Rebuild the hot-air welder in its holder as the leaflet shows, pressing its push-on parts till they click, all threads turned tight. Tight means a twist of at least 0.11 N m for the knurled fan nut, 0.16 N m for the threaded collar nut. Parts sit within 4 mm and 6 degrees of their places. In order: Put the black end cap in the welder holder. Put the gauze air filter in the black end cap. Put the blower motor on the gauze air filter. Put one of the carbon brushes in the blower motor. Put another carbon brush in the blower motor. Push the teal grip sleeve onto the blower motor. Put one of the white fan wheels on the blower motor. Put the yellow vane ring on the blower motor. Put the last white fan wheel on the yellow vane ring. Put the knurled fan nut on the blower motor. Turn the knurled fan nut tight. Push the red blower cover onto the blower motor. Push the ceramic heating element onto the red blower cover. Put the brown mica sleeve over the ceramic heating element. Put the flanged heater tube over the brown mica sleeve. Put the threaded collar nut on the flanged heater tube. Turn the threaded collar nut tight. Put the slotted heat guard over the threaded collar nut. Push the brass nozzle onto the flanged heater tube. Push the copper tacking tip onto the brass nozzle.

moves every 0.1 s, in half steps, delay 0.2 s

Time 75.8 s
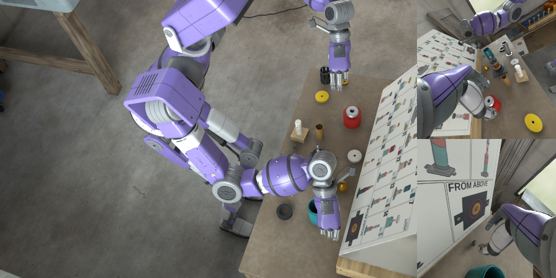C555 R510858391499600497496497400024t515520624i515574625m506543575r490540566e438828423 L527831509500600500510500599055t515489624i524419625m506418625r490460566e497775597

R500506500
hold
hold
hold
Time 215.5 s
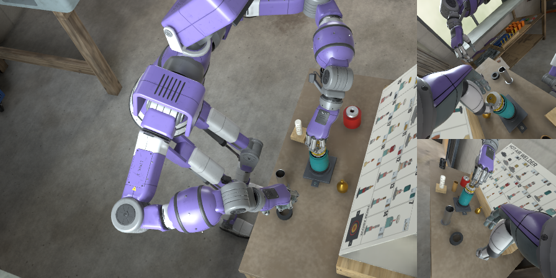C555 R472831401500600500591500541059t515510624i524584626m506583625r490540566e378790385 L506832453499600498543502590031t515476624i524430626m506430625r490459566e519773547

L497500501500428500500e494536525
L497500501497424501500e485580516
L500502500498424499500e479596503
L503504499498430499500e480580487
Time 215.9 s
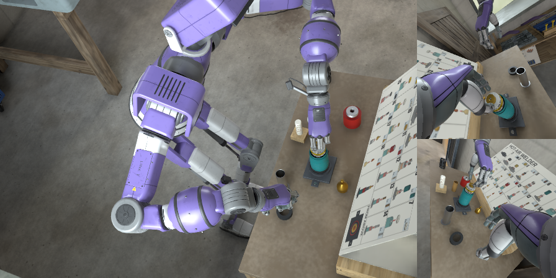C555 R472831401500600500591500541059t515510624i524584626m506583625r490540566e378790385 L506832453500600498490502600031t515476624i524430626m506430625r490459566e518778552

L501510498500444500500
L501512498501470498500
L500512500
hold
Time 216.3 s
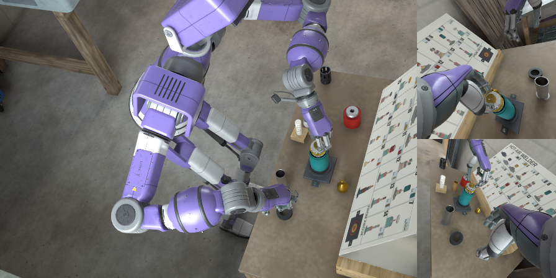C555 R472831401500600500591500541059t515510624i524584626m506583625r490540566e378790385 L506834453501600497453503588031t515476624i524430626m506430625r490459566e515790549

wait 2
Lt500496500i500505500m500504500
Lt500495500i500506500m500505500
Lt500495500i500506500m500505500
Lt500496500i500506500m500505500
